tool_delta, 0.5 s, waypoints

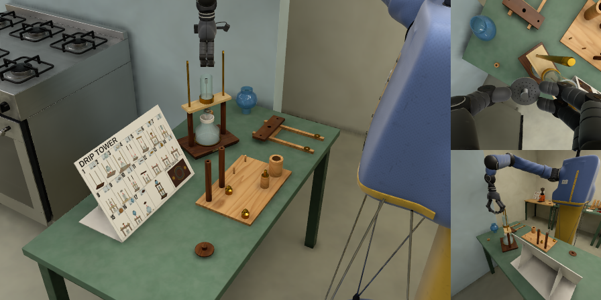R -67 802 1764, 1 100 0, -3 0 -100, 42, tips 0 -35 159, 15 30 160, -15 30 160. Base. Camera 1136, 0 57 82, 100 0 0

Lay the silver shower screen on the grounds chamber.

R494580496500500497485t500504499i500496499m500497499 B500500500
